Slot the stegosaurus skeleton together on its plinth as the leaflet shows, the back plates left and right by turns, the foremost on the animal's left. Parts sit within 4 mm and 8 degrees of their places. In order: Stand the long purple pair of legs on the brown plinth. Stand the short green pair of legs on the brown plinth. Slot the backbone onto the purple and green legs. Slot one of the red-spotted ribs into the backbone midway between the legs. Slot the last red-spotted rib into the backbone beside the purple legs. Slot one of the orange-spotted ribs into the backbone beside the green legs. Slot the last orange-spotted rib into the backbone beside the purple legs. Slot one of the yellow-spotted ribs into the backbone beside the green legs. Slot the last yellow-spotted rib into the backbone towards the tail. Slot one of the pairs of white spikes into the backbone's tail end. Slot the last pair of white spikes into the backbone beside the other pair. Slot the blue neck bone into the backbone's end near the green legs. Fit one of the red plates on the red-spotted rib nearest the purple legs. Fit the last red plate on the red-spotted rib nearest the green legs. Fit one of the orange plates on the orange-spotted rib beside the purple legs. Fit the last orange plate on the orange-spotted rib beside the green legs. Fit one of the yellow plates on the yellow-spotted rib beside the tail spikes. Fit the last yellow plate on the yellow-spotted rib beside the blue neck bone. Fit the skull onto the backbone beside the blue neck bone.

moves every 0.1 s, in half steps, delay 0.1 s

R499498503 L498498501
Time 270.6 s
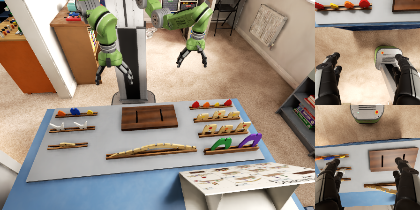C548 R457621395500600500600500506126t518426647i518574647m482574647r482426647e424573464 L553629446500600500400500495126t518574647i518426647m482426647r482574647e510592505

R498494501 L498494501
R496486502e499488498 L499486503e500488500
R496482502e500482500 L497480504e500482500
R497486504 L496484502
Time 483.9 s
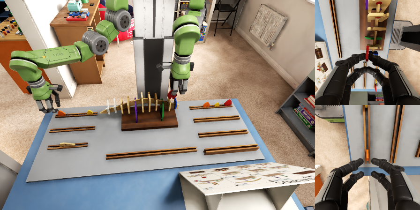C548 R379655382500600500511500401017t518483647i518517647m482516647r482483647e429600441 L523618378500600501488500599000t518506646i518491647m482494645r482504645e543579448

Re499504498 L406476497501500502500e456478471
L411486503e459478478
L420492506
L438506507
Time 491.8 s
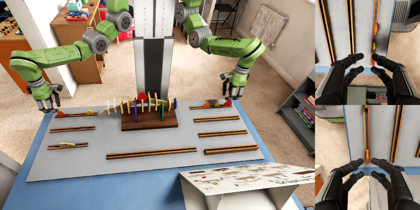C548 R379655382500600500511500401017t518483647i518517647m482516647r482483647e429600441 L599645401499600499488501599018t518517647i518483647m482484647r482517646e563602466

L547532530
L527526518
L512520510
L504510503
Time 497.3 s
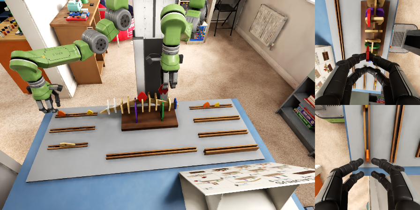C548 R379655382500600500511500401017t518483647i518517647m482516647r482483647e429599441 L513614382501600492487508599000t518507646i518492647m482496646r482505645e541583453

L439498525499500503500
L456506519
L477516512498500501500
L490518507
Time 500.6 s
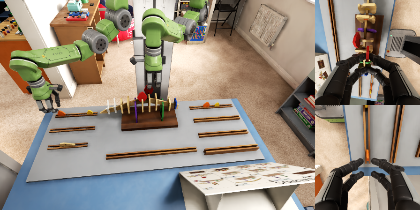C548 R379655382500600500511500401017t518483647i518517647m482516647r482483647e429599441 L500620387500600491485509598000t518507646i518492646m482496646r482505645e536586455

L504510503i502538473
L503512501i502538473
L503514501i502538473
L503516501i502538473
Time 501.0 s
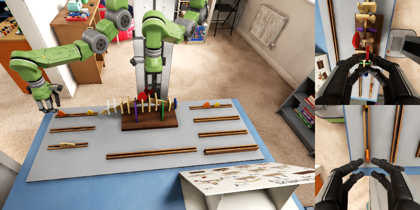C548 R379655382500600500511500401017t518483647i518517647m482516647r482483647e429599441 L500622387500600491486509599000t518507646i518492646m482496646r482505645e536587455

L504518503i502538474
Li502538474
Li502538474r500466476
Lt499474485i502538474
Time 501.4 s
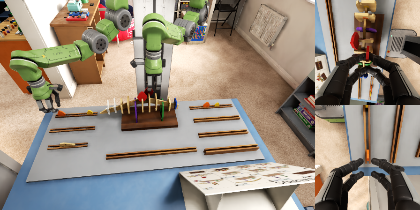C548 R379655382500600500511500401017t518483647i518517647m482516647r482483647e429599441 L500624387500600491486509599000t518507646i518492646m482496646r482505645e537588455

Li502538474
Li502538474
Li502538473
Li502538473
Li502538473
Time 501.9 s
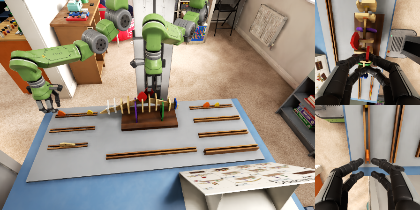C548 R379655382500600500511500401017t518483647i518517647m482516647r482483647e429599441 L500624387500600491486509599000t517507646i518492646m482496646r482505645e537588455

R501500502 Lt501474485i502538473
R501508502 L503502501i502538473
R503518501500502500500 L503500501502500499500i502538473
R503526501 Li502538473
R503528501t500503500i500497500m500497500r500503500 L503500501t500480489i502530482m500528482r500473483
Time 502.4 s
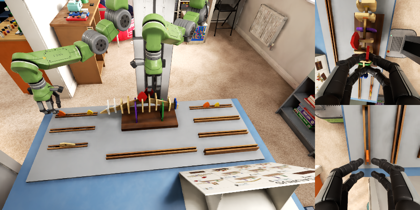C548 R379658382500600500510500401017t518483647i518517647m482516647r482483647e429600441 L500624387500600492486508599000t518507646i518492646m482496646r482505645e536588455

R501522502t500505500i500495500m500495500r500505500 Lt500493497i501511495m500510495r500490495
R502514504m500495500 Lt500501500i500499500m500499500r500501500
R502506504t500505500i500495500m500494500r500505500 L503500501t500501500i500499500m500499500r500501500
Rt500505500i500495500m500494500r500505500 Lt500502500i500499500m500499500r500501500
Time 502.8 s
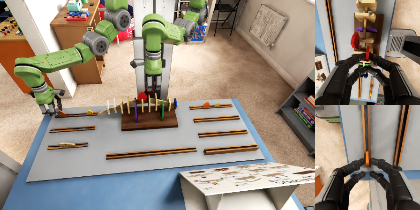C548 R379662382500600500510500401009t518488647i518513647m482512647r482487647e429601441 L500624387501600492486508599003t518509646i518490647m482494646r482507646e536587455

Rt500505500i500495500m500494500r500505500 L503498501t500502500i500499500m500499500r500501500
Rt500503500i500498500m500494500r500505500 L504494503t500505500i500495500m500494500r500505500
Rt500499500i500500499r500505500 L509486504t500506500m500493500r500506500
Rt500506497i500490496m500492496r500508497 L517480507501500502500t500504500m500493500e504496500
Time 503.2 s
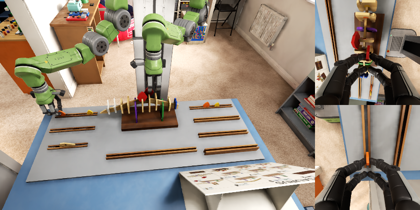C548 R379662382500600500510500401003t518491647i518511647m482506647r482492647e429601441 L500623387501600492486508599009t518513646i518488647m482491647r482510646e536587455

R502488504t500517491i500475487m500478486r500522487 L537482510503500501500t500501500r500504501
R505478502t500526484i500464477m500466475r500533476 L559490514t500501500i500498500m500496500r500504501
R514466497t500527483i500463475m500465474r500535474 L584502519
R529462494r500534475 L600514523503502501500
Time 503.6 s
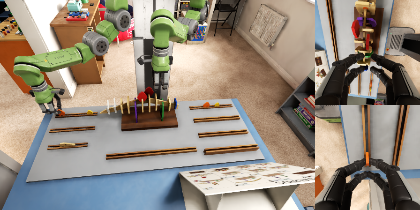C548 R380660382500600500510500401000t518493646i518508646m482504646r482495645e429601441 L509621388500600493486507599016t518516646i518484647m482485647r482515647e540586457

R549456486t500526484 L608526525504502500500
R570454479497500499500e512492498 L609536524e535532536
R588448475e537486506 L612546525504502498500e529540534
R600448475497500499500 L612550525504502498500
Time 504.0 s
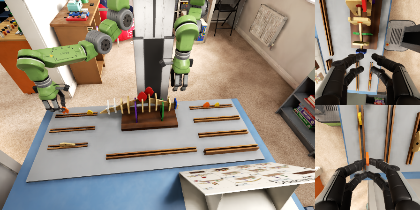C548 R391651378500600499510499401000t518493646i518508646m482504645r482495645e433600442 L531627393499600494487505599017t518517646i518484647m482483647r482516647e548591465

R605444477497500499500 L612554525504502498500e520528535
R607444481497500499500 L609558524504500498500e517524532
R605442486497500499500 L609558524504500498500e513526525
R605444493497500499500 L609558524504502498500
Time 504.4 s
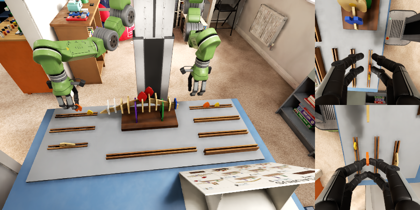C548 R412640373500600497510497401000t518493646i518508646m482504645r482495645e441597444 L553638398499600497488503599017t518517646i518484647m482483647r482516647e553598473

R604446500496498497500 L604556523
R604448505 L594552521502502499500
R603452512499500498500 L574546518
R601456517497500499500 L552540514501500497500
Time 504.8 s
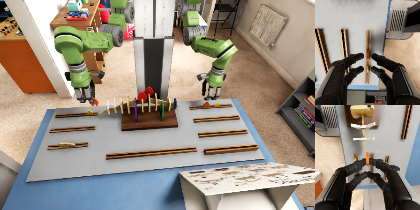C548 R434629373500600494511494401000t518493646i518508646m482504645r482495645e448594447 L574650403499600500489500599017t518517646i518484647m482483647r482516647e555604475

R601462525 L528530506
R599468530498500496500 L511520503
R591476532498500496500 L503508501
R582484532
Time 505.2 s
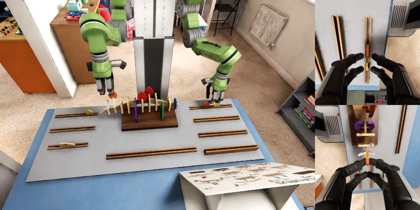C548 R455621378500600492511492401000t518493646i518508646m482504645r482495645e454591452 L580655404500600500489500599017t518517646i518484647m482483647r482516647e555607475

R563496526499500498500
R546506519
R526516511
R510520506500500500500
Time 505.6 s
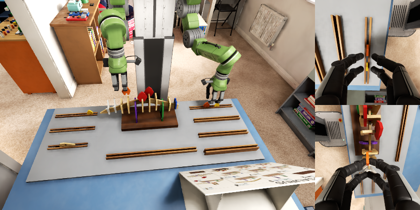C548 R467621383501600491511491401000t518493646i518508646m482504645r482495645e456592457 L580656404500600500489500599017t518517646i518484647m482483647r482516647e555607476

R501514502
hold
R499500503
hold
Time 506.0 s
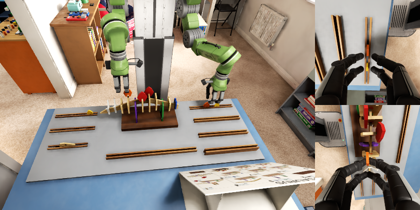C548 R467623383501600491511491401000t518493646i518508646m482504645r482495645e457594457 L580655403500600500489500599017t518517646i518484647m482483647r482516647e555607476

hold
hold
hold
hold
hold
R498500501
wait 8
R497500504502504499500
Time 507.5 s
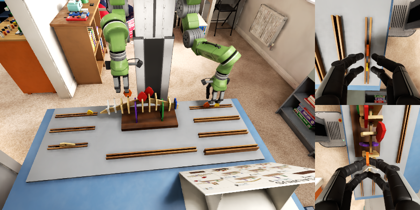C548 R467624383501600491511491401000t518493646i518508646m482504645r482495645e457595457 L580655404500600500489500599017t518517646i518484647m482483647r482516647e555607476

R498502505504506500500
hold
R499504503
R499512503
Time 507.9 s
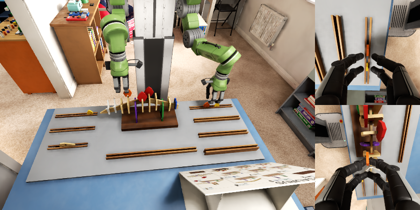C548 R467624383500600493508493401000t518493646i518508646m482504645r482495645e457594457 L580655404500600500489500599017t518517646i518484647m482483647r482516647e555607476

R499518503e500510504
R499516503e500506504
R498510501500502500500e499502503
R500508500e498502501
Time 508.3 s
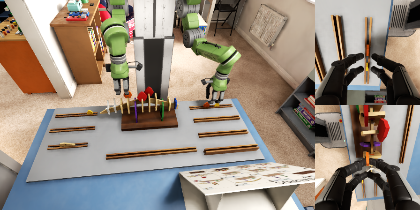C548 R467627384501600493508493401000t518493646i518509646m482504645r482495645e457595457 L580655404500600500489500599017t518517646i518484647m482483647r482516647e555607476

R500506500e498502501
R499510503e500504504
R499512503
R499514503
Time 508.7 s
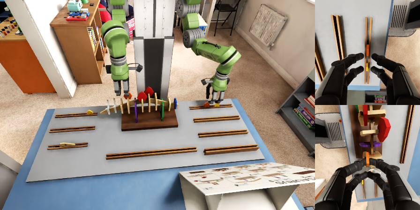C548 R467629383501600494507494400000t518493646i518509646m482504645r482495645e457595458 L580656404500600500489500599017t518517646i518484647m482483647r482516647e555607475

R499512503
hold
R499504503
hold
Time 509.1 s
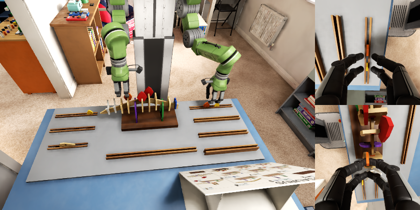C548 R467630383501600493507493401000t518493646i518509646m482504645r482495645e456597458 L580655404500600500489500599017t518517646i518484647m482483647r482516647e555607476

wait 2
R501502502503500501500 L498508501
R500500500504500500500 L498518501
R500500500505500502500 L500526500
Rt500520489i500470482m500473482r500527483 L500528500t500497500i500504500m500503500r500496500
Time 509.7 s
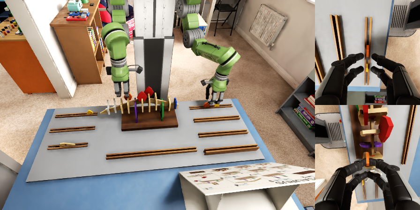C548 R467630383501600495507495400000t518493646i518508646m482504645r482495645e457596457 L579657404500600500489500599017t518517646i518484647m482483647r482516647e555608476

R500500500503500501500t500507497i500489495m500490495r500510495 L501524502t500495500i500506500m500505500r500494500
Rt500499500i500501500m500501500r500499500 L499516503
R499500503t500499500i500501500m500501500r500499500 Lt500495500i500506499m500505500r500494499
Rt500499500i500502500m500501500r500499500 Lt500495500i500506499m500505500r500494499
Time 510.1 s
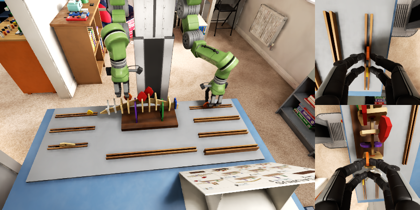C548 R467630383500600497507497400002t518491646i518510646m482506646r482493646e457595456 L580663403500600500489500599007t518512646i518489647m482488647r482511647e555610476

Rt500498500i500501500m500501500r500499500 Lt500495500i500506500m500505500r500494500
R498496501t500495500i500504500m500506500r500495500 Lt500501500i500501500m500505500r500495500
R492484502t500494500i500505500m500507500r500494500 L499500503t500498500i500503499m500501500r500499500
R484476504t500496500i500503500m500507500 L499498503t500488494i500517491m500515492r500486492
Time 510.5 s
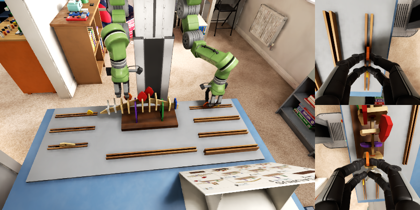C548 R467630383500600497507497400009t518488646i518513647m482509646r482490646e457594456 L580662403500600500489500599004t518511647i518491648m482492647r482506647e555610476

R468482503 L499488503t500477488i500530482m500528482r500473482
R448494504500498500500t500498500i500502500m500504500r500496500 L496474500t500472482i500538473m500536474r500465474
R426510505e487496509 L485462497t500473483e501494497
R409528507503498501500 L470452491t500474484m500534476r500467476
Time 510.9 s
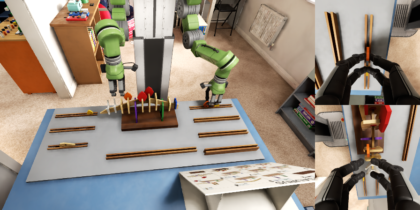C548 R461627383500600497508497400014t518485646i518515647m482515646r482486646e456592457 L579660403500600500489500599000t518508646i518492646m482494645r482504645e555609476

R398544508 L449442484
R393554506 L427436477503500501500
R393562506501498502500 L408430471
R395566507 L397426466
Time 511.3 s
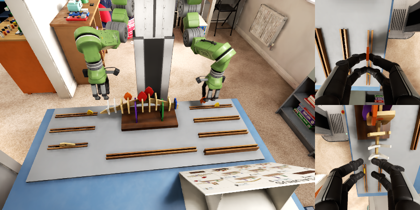C548 R441635384501600498509498400018t518483646i518517647m482516646r482483646e452595458 L570649400500600500489500599000t518507646i518492646m482494645r482504645e555604474

R404568507501498502500 L394426465
R413566507501498502500 L392426466
R433560505 L392428466e477450451
R454550503e490514494 L394432465e471458445
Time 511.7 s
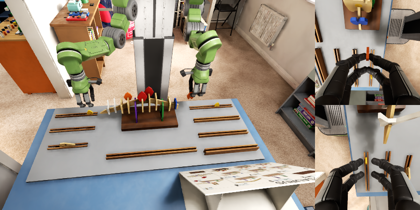C548 R421649385501600500510500401018t518483646i518517647m482516646r482483646e448601456 L548634393501600501489499599000t518507646i518492646m482494645r482504645e552593466

R477536503 L394440465
R489522501 L396446464501498502500
R499512503 L402458467
R501502502 L410468470
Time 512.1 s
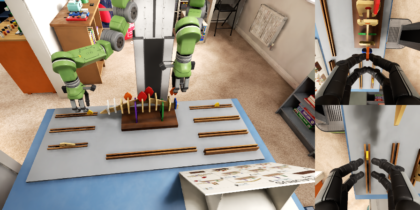C548 R414658386500600500511500401018t518483646i518517647m482516646r482483646e447604455 L526622385501600501489499599000t518507646i518492646m482494645r482504645e545583455

L428486479
L450500486
L474516493
L492522497
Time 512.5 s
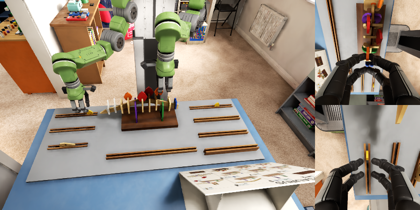C548 R414658385500600500511500401018t518483646i518517647m482516646r482483646e447604455 L510618380501600502488498599000t518507646i518492646m482494645r482504645e538578447

L500516500
hold
hold
hold
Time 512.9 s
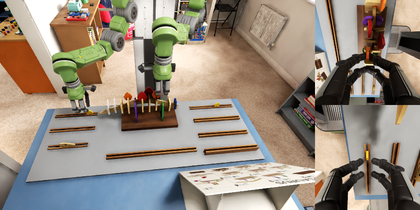C548 R414658386500600500511500401018t518483646i518517647m482516646r482483646e447604455 L508621379500600501488499599000t518507646i518492646m482494645r482504645e537580446

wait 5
R504498503 L504498503
hold
hold
hold
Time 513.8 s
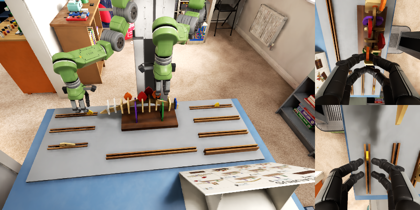C548 R414658386500600500511500401018t518483646i518517647m482516646r482483646e447604455 L509621379500600501488499599000t518507646i518492646m482494645r482504645e537580446

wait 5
L502502504
L505504504
L505508504
L504512503
L502516504
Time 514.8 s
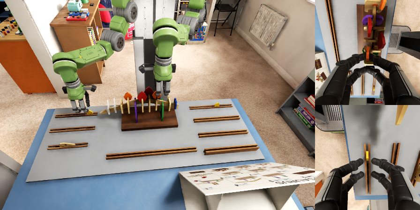C548 R414658386500600500511500401018t518483646i518517647m482516646r482483646e447604455 L509622379500600501488499599000t518507646i518492646m482494645r482504645e538581447

L501516502
L501510502
L501508502
L502508504
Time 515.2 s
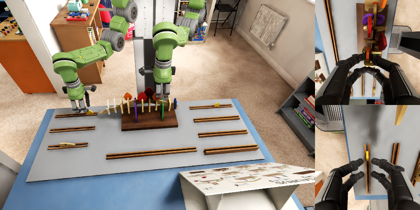C548 R414658386500600500511500401018t518483646i518517647m482516646r482483646e447604455 L509625379500600501488499599000t518507646i518492646m482494645r482504645e538583447

L502508504
L502510504
L504512503
L504514503
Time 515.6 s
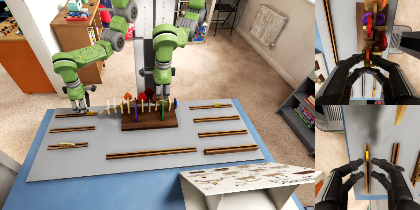C548 R414658386500600500511500401018t518483646i518517647m482516646r482483646e447604455 L509626379500600501488499599000t518507646i518492646m482494645r482504645e538583447

L501514502
hold
hold
L504504503
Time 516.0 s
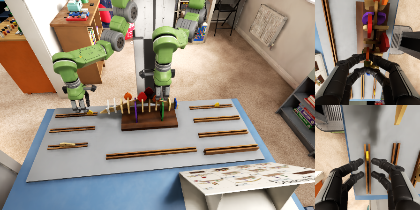C548 R414658386500600500511500401018t518483646i518517647m482516646r482483646e447604455 L509628379500600501488499599000t518507646i518492646m482494645r482504645e538585447

hold
hold
L502504504
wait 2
R503506501 L502502504497500499500
R503514501502498499500 L501500506495500498500e501514511
R503520501e497504495 L501500506495500498500e500518509
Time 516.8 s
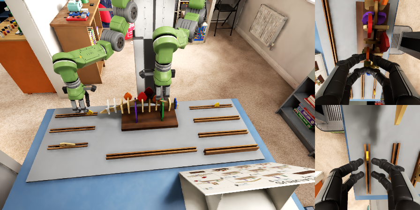C548 R414658386500600500511500401018t518483646i518517647m482516646r482483646e447604455 L509628379500600500488500599000t518507646i518492646m482494645r482504645e538585448

R502522504500500500500t500502500i500497500m500498500r500502500 L503500505495500498500t500480490i500530482m500527484r500474484e502512508
R502518504t500504500i500495500m500496500r500504500e502502504 Lt500493497i500511495m500510495r500490495e500506504
R502512504t500504500e501502502 L502500504t500501500i500499500m500499500r500501500
R501504502t500504500i500495500m500496500r500504500e499502498 L502500504t500501500m500499500r500501500
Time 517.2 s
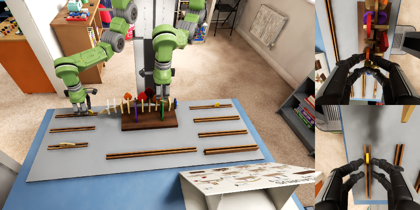C548 R414663386500600500511500401014t518485646i518515647m482515646r482485646e447605455 L509628379501600497488503599000t518508646i518492646m482494645r482504645e538587449

Rt500504500i500495500m500496500r500504500 L502500504t500502500i500499500m500499500r500501500
Rt500504500i500495500m500496500r500504500 L502498504t500502500i500499500m500499500r500502500
Rt500504500i500495500m500496500r500504500 L501496502t500505500i500496500m500496500r500506500
Rt500499500i500499499m500496500r500504500 L502490504500502500500t500505500i500495499m500495500r500507500
